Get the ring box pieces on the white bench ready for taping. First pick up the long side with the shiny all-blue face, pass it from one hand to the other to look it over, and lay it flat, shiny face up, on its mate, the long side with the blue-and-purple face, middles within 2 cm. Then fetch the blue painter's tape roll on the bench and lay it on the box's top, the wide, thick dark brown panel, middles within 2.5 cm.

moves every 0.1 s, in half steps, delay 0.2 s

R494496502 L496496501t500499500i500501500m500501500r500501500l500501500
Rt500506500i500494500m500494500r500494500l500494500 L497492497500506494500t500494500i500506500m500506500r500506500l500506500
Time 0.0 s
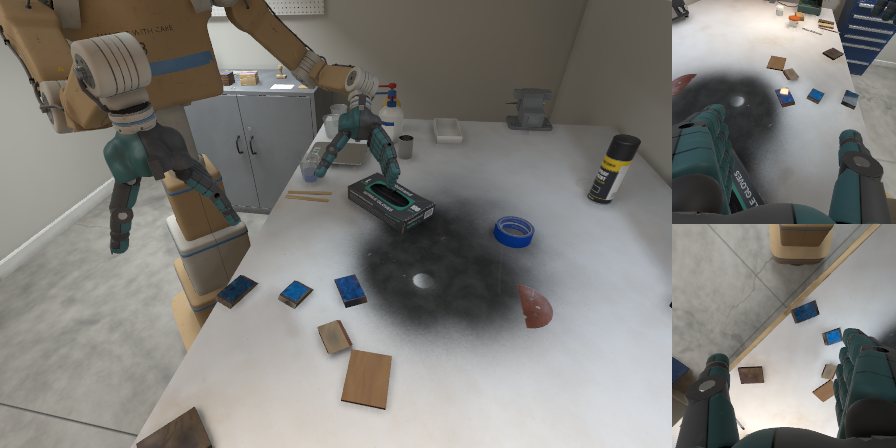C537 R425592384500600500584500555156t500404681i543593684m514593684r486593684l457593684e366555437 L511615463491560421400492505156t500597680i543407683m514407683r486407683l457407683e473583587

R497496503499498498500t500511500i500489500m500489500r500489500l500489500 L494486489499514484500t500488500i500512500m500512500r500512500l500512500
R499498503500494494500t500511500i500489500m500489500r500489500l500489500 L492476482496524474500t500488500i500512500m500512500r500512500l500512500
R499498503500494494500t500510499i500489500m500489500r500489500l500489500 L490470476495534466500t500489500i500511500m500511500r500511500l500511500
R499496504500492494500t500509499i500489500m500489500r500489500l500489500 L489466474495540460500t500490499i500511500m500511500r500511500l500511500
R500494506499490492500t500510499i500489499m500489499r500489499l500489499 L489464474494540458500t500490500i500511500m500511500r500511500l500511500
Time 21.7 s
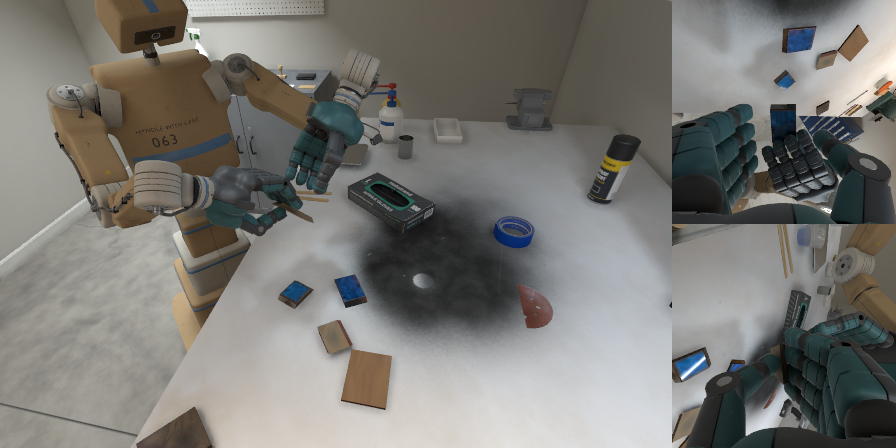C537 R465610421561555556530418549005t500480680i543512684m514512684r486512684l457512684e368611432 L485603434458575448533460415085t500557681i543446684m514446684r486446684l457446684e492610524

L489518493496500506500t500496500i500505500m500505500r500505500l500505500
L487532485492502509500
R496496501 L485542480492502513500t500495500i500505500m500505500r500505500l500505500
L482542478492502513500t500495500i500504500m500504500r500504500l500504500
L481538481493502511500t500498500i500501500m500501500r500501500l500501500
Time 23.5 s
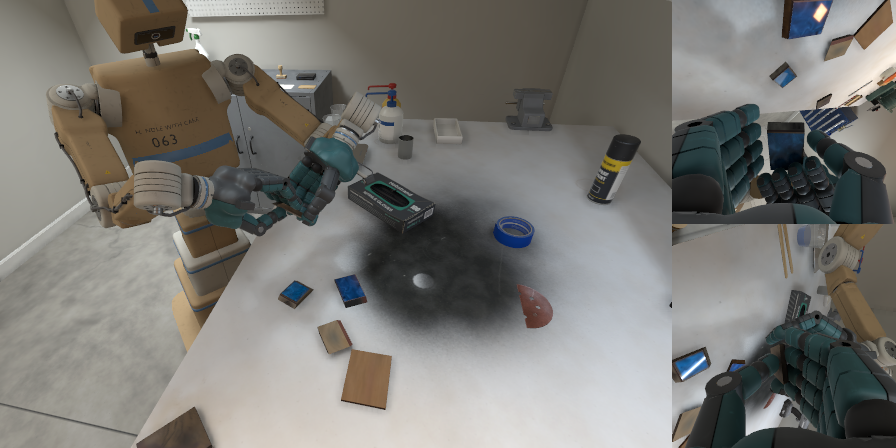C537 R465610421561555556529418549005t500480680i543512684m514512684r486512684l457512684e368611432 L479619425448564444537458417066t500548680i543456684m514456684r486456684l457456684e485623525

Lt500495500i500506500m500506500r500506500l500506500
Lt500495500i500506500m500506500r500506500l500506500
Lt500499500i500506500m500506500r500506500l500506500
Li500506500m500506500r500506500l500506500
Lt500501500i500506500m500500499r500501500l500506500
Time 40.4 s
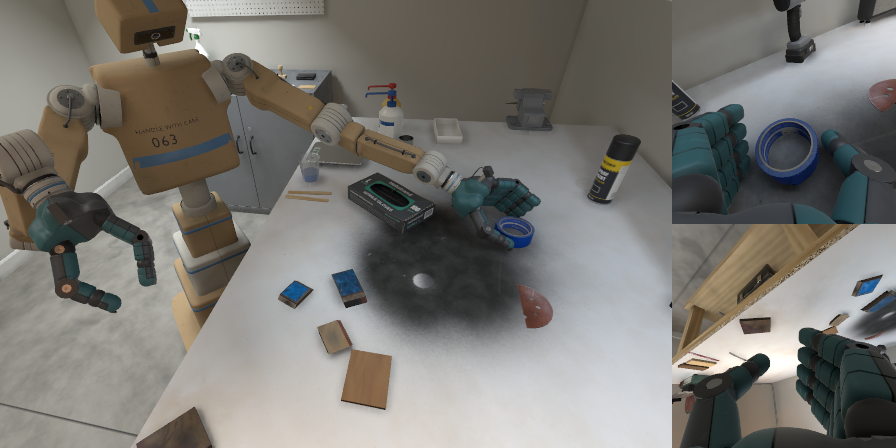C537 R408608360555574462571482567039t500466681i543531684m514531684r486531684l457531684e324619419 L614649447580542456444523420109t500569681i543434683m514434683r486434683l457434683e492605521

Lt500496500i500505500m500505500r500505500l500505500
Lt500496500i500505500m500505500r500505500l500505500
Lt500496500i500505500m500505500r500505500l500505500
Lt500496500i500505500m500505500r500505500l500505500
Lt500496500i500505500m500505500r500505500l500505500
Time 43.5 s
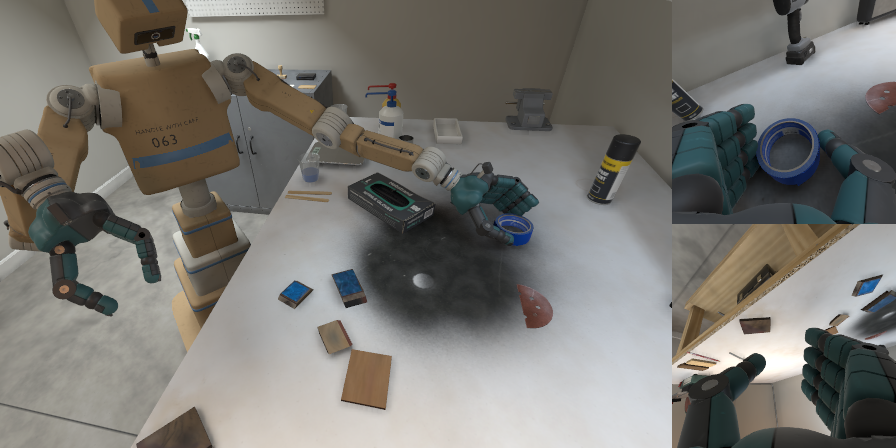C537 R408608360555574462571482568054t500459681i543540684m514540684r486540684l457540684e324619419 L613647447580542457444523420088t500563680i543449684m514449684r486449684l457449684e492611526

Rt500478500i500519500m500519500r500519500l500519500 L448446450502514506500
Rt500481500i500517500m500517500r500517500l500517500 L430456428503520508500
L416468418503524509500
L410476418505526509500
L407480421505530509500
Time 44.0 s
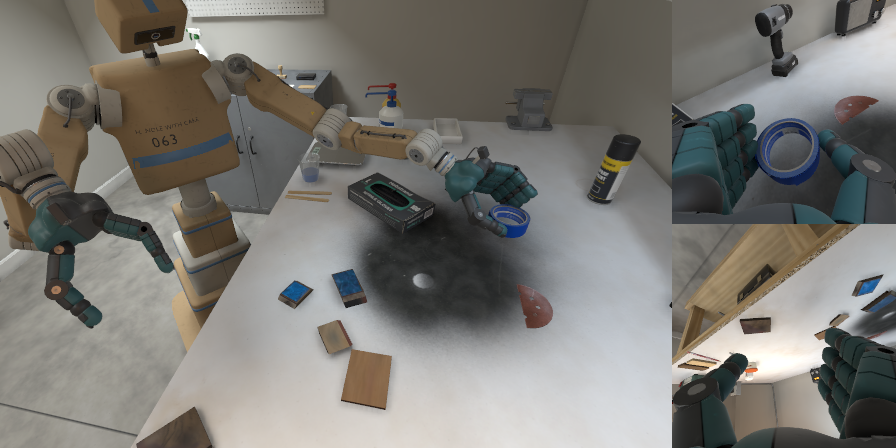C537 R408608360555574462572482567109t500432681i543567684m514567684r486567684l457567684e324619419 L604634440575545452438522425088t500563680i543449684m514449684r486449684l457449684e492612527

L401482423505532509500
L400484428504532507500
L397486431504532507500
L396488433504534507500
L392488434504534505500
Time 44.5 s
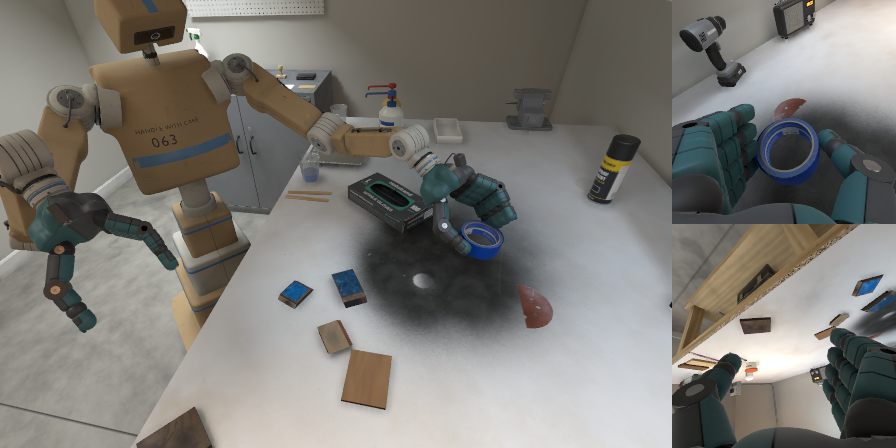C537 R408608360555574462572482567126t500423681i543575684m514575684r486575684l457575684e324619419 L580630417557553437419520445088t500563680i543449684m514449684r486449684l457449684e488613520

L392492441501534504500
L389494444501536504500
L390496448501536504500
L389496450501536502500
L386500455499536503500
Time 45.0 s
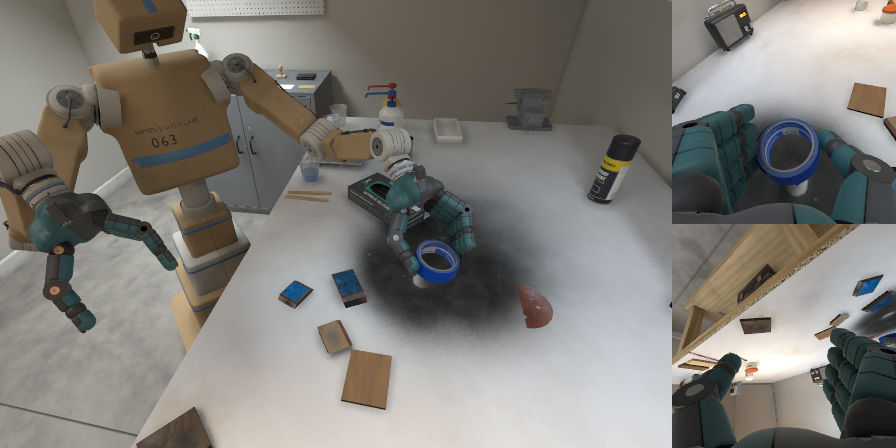C537 R408608360555574462572482567126t500423681i543575684m514575684r486575684l457575684e324619419 L548628397530558424405518476088t500563680i543449684m514449684r486449684l457449684e483614514

L385500458496536501500
L384502462496536501500
L385504464496536501500
L384504467494536502500
L382504469492536503500
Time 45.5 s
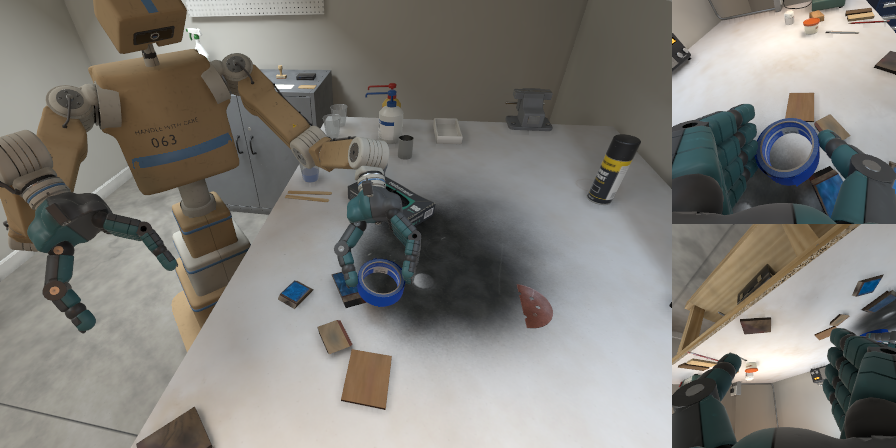C537 R407608360555574462572482567126t500423681i543575684m514575684r486575684l457575684e324619419 L517630384503557418402518508088t500563680i543449684m514449684r486449684l457449684e476618507

L384504473492534501500
L382504476490534501500
L382506480488534502500
L381506484488532502500
L386512487489530504500
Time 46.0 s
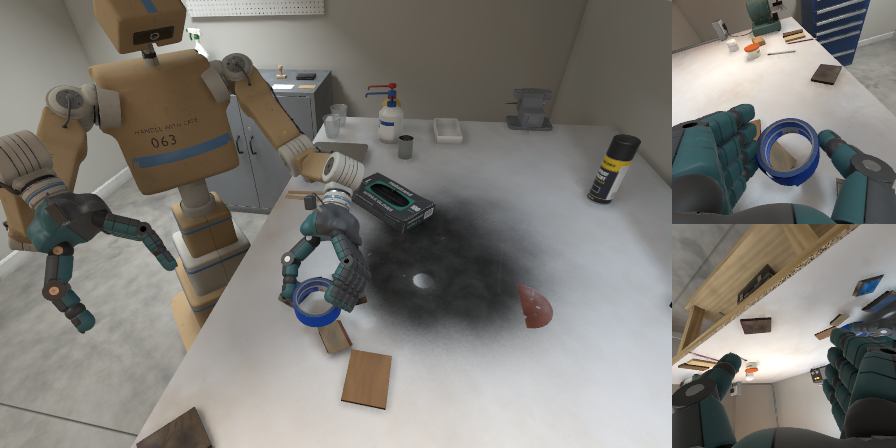C537 R407608360555574462572482567126t500423681i543575684m514575684r486575684l457575684e324619419 L485632374476552418410519539088t500563680i543449684m514449684r486449684l457449684e466621501

L400522491489526504500
L425536495491520503500
L458548501
L485552505498504501500
L496542508
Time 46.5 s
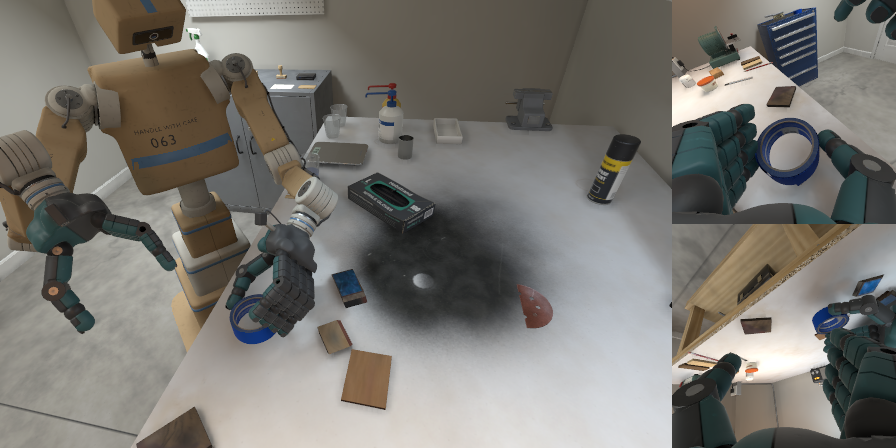C537 R407608360555574462571481567126t500423681i543575684m514575684r486575684l457575684e325619419 L456638370454543422422523558088t500563680i543449684m514449684r486449684l457449684e456626498

L500528506
L499516504
L499508504
hold
hold
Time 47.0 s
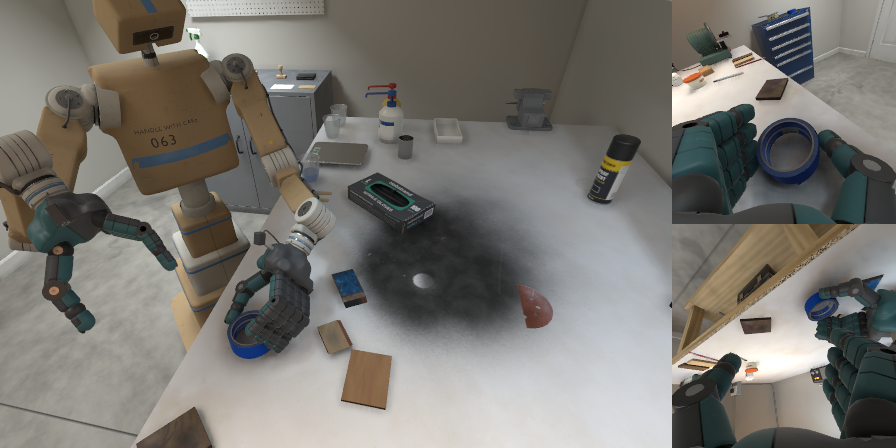C537 R407608360555574462571481567126t500423681i543575684m514575684r486575684l457575684e325619419 L454649369453542422423523560088t500563680i543449684m514449684r486449684l457449684e454628498

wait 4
R501496504
L500496506
hold
hold
hold
Lt500489500i500502500m500502500r500502500l500502500
Lt500500501i500491500m500491500r500491500l500491500
Lt500510501i500482500m500482500r500483500l500482500
Lt500512501i500482500m500482500r500483500l500482500
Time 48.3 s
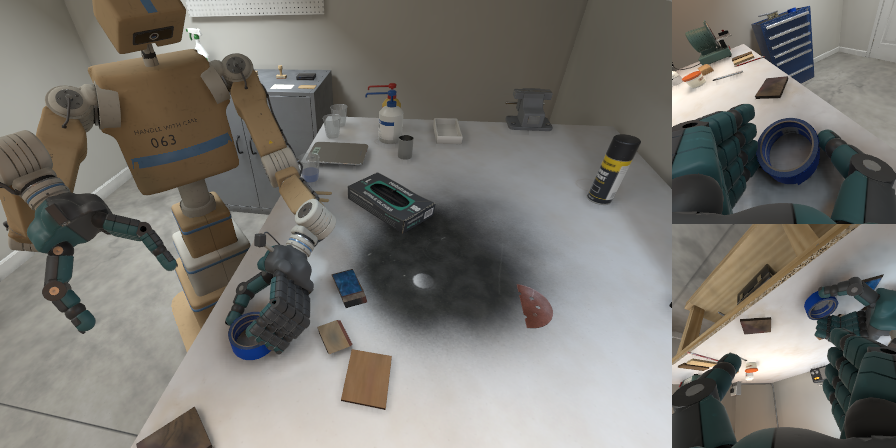C537 R407608360555574462571481567126t500423681i543575684m514575684r486575684l457575684e325619419 L454650370453542422423523559088t500563680i543449684m514449684r486449684l457449684e454628498

Lt500511500r500486500
Lr500494499
hold
hold
hold
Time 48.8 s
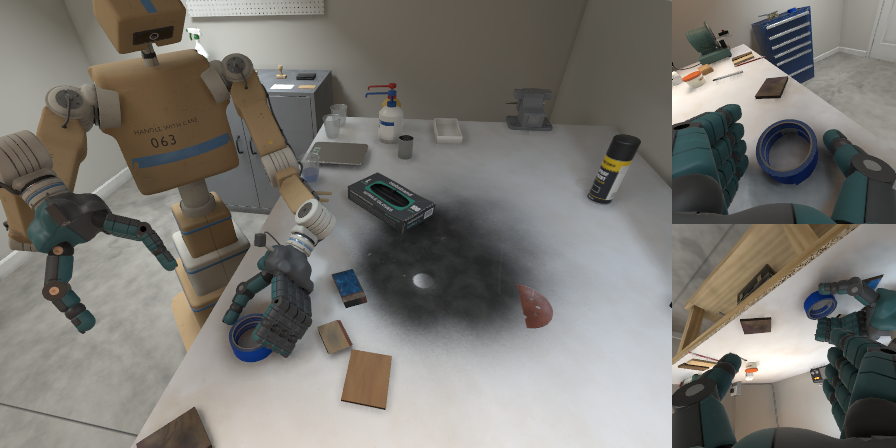C537 R407608360555574462571481567126t500423681i543575684m514575684r486575684l457575684e325619419 L454650370453542422423523559116t500572681i543430684m514430684r486430684l457430684e454628498

hold
L499494504
L499490504
L499474504
L500458506
R502496506 L511444507
R506500506 L524436509497498499500
R527516510499502498500 L550432511496494493500
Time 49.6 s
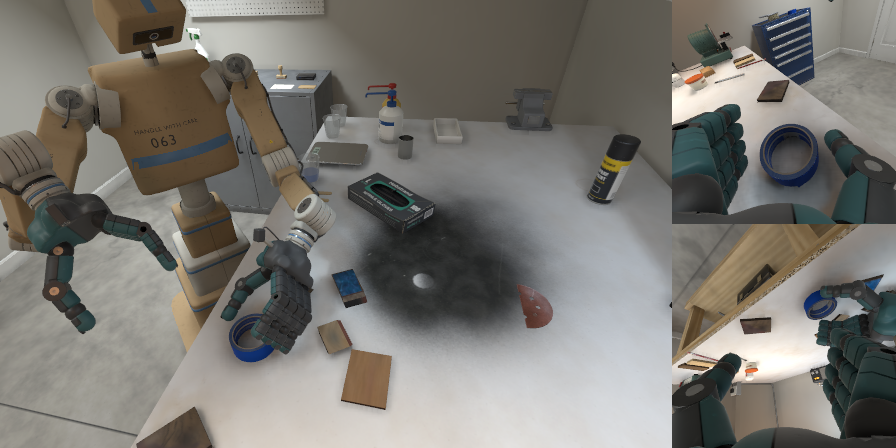C537 R407608360555574462571481567126t500423681i543575684m514575684r486575684l457575684e325619419 L454645370453542422423523559119t500574681i543429684m514429684r486429684l457429684e454627498

R549536513499504496500 L575430515494492489500
R568550522497506497500 L592430522496490489500
R580556531497506499500 L597436527496490487500
R582556538497506499500 L596436529494488487500
R580556543497508497500 L593434533496488487500
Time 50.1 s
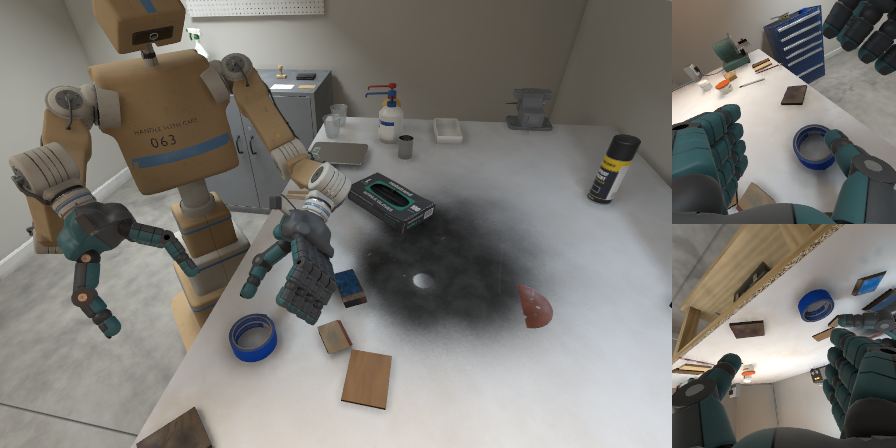C537 R417615362556573460573480566127t500422681i543575684m514575684r486575684l457575684e334626425 L470628372461543419421530554119t500574681i543429684m514429684r486429684l457429684e464622500

R574558547497508497500 L592434535495488485500
R571556548497506499500 L590434538495486485500
R557548540498506501500 L587436539495486485500
R541538529 L582436538495488485500
R520522515 L566446533496490489500
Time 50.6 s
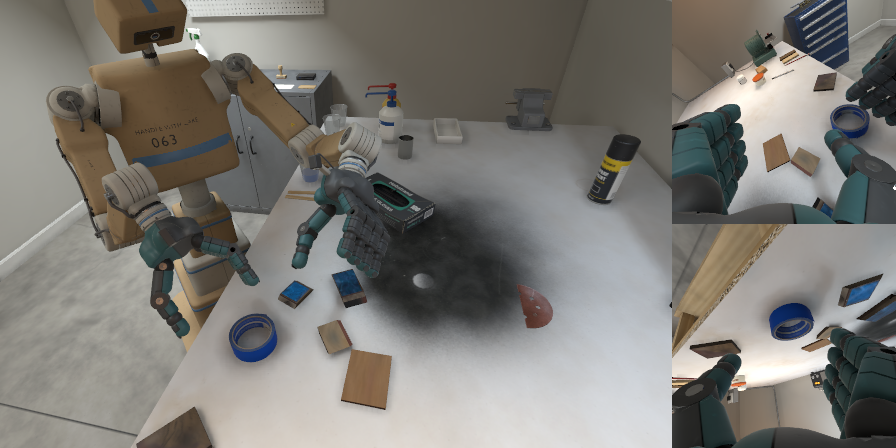C537 R439632373554571455577480561127t500422681i543575684m514575684r486575684l457575684e355639444 L497611381476543413421543543119t500574681i543429684m514429684r486429684l457429684e477615506

R504506505500500500500 L542460524497492492500
L519478513
L504490505499498498500
R496496501 L497496503
hold
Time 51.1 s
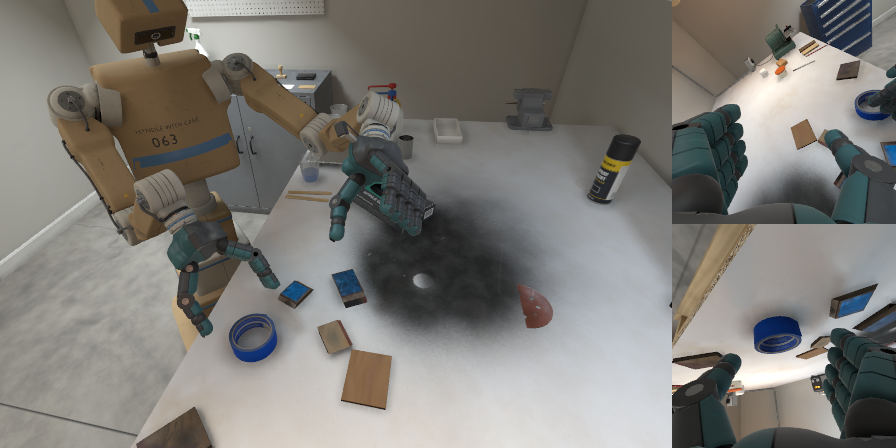C537 R445638377553571454578481560127t500422681i543575684m514575684r486575684l457575684e360641452 L513599388487543410422551536119t500574681i543429684m514429684r486429684l457429684e484609511

hold
hold
hold
R493498498
hold
hold
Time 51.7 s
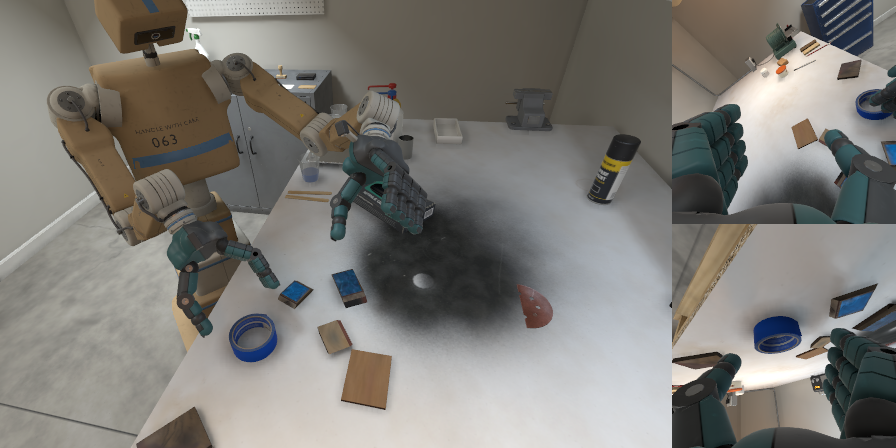C537 R445638377553571454578481560127t500422681i543575684m514575684r486575684l457575684e360641452 L514599389488542410422552535119t500574681i543429684m514429684r486429684l457429684e484609512

hold
R502502493t500501500i500497500m500497500r500497500l500497500
R509508482t500504500i500495500m500495500r500495500l500495500
R516516472i500495500m500495500r500495500l500495500
R522522465i500495500m500495500r500495500l500495500
R521524468t500504500i500495500m500495500r500495500l500495500
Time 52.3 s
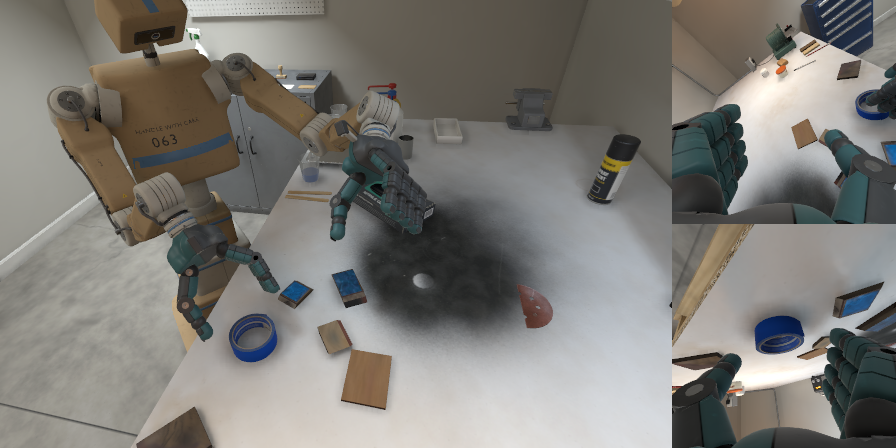C537 R445639375553572454578481560125t500423681i543574683m514574683r486574683l457574683e360640450 L513599389488542410422552535119t500574681i543429684m514429684r486429684l457429684e484609511

R515522476i500495500m500495500r500495500l500495500
R508522485t500504500i500495500m500495500r500495500l500495500
R504520492t500504500i500495500m500495500r500495500l500495500
R501516497t500504500i500495500m500495500r500495500l500495500
R500512500t500504500i500495500m500495500r500495500l500495500
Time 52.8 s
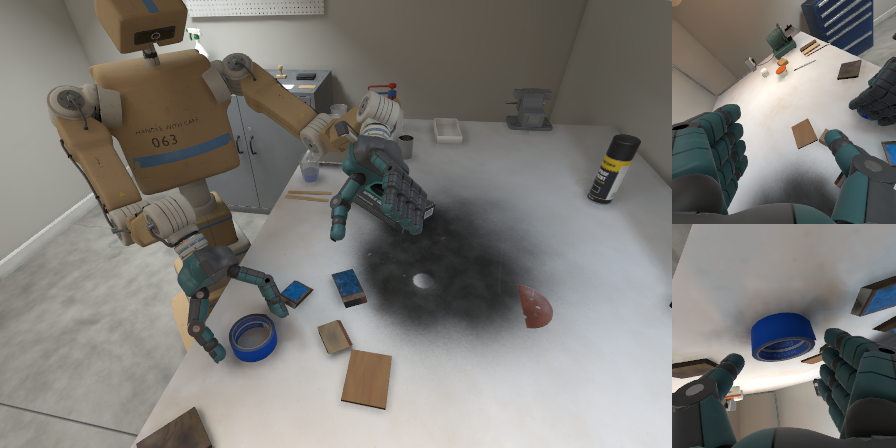C537 R451647367552572454578481560112t500428681i543566683m514566683r486566683l457566683e361637447 L513599388488542410422552535119t500574681i543429684m514429684r486429684l457429684e484609512

R500504500t500504500i500495500m500495500r500495500l500495500
Rt500504500i500495500m500495500r500495500l500495500
R496496501t500504500i500495500m500495500r500495500l500495500
Rt500504500i500495500m500495500r500495500l500495500
Rt500504500i500495500m500495500r500495500l500495500
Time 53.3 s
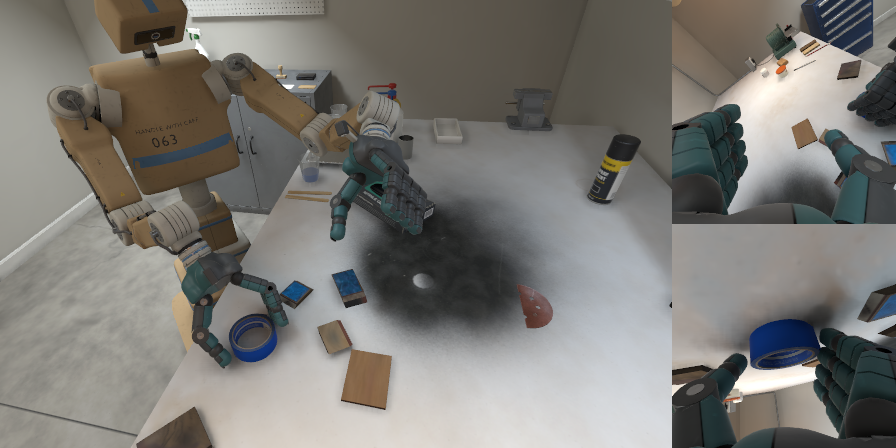C537 R452650366553571454578481560101t500432681i543559683m514559683r486559683l457559683e361637447 L513599388488542410422552535119t500574681i543429684m514429684r486429684l457429684e484609512

Rt500504500i500495500m500495500r500495500l500495500
Rt500504500i500495500m500495500r500495500l500495500
Rt500504500i500495500m500495500r500495500l500495500
Rt500505500i500495500m500495500r500495500l500495500
Rt500500499i500495500m500500501r500495500l500495500
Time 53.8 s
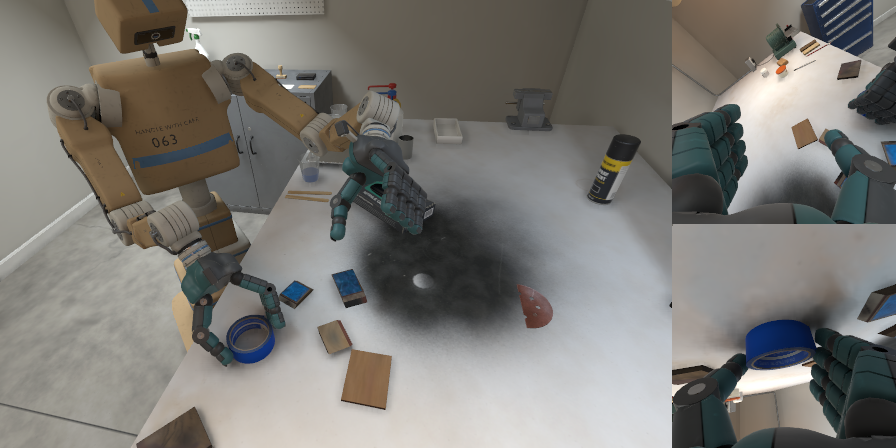C537 R452650366553571454578481560090t500436681i543552683m514552683r486552683l457552683e361637447 L513599388488542410422552535119t500574681i543429684m514429684r486429684l457429684e484609512

R496494501i500495500m500501500r500495500l500495500
R496486499i500495500m500501500r500495500l500495500
R494474496t500501501i500495500r500495500l500495500
R492460490499502498500t500502501i500495500r500495500l500495500
R487456479500504500500
R479462461500508500500t500501501i500495500r500495500l500495500
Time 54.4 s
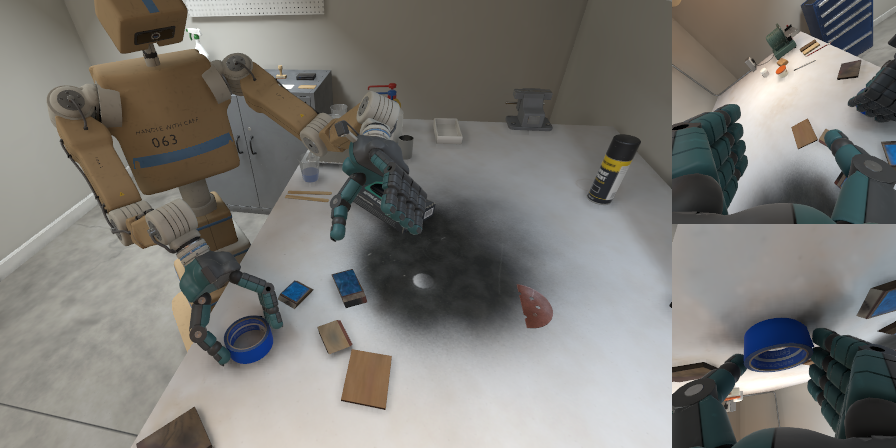C537 R451647365553572454578481560090t500434680i543550684m514550684r486550684l457550684e360637446 L513599388487542410422552535119t500574681i543429684m514429684r486429684l457429684e484609512

R470474440500514500500t500501500
R462480424500520500500t500501500i500495500r500495500l500495500
R455482416498522501500t500501500i500495500r500495500l500495500
R455484416497522499500t500501500
R459486425499520498500i500495500r500495500l500495500
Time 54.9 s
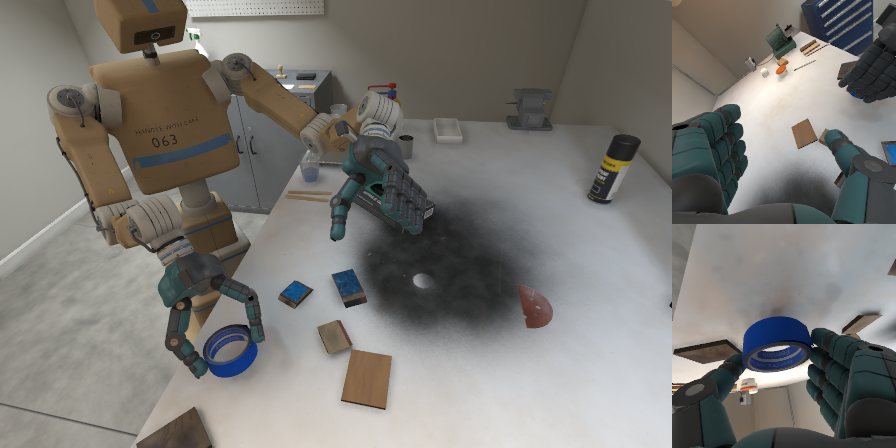C537 R446640352547572449584481551090t500432680i543548684m514548684r486548684l457548684e359628437 L513599388488542410422552535119t500574681i543429684m514429684r486429684l457429684e484609512

R467486444500514500500i500495500r500495500l500495500
R478490465498510501500
R489492487i500495500r500495500l500495500
hold
R497496503i500495500r500495500l500495500
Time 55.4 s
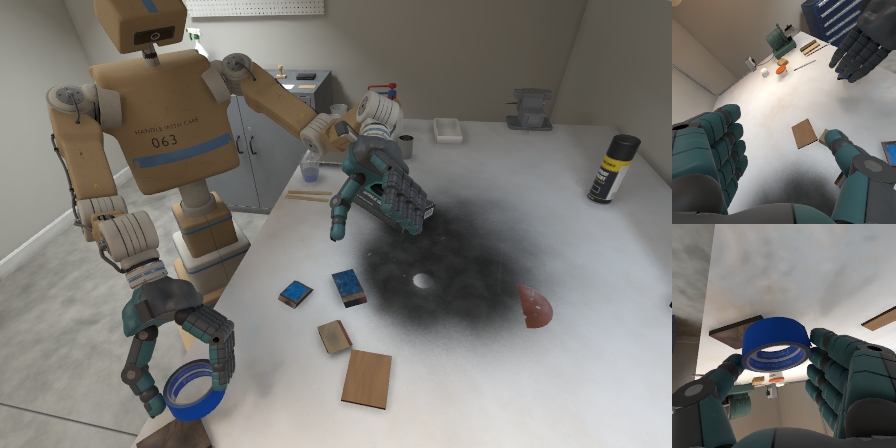C537 R437637333539572442591481537090t500431680i543547684m514547684r486547684l457547684e357619429 L513599388488542410422552535119t500574681i543429684m514429684r486429684l457429684e484609512

Ri500499499m500499499r500499499l500499499
Rt500508501i500497499m500497499r500497499l500497499
Rt500514501i500495499m500495499r500495499l500495499
R497496505t500517501i500494499m500494499r500494499l500494499
hold
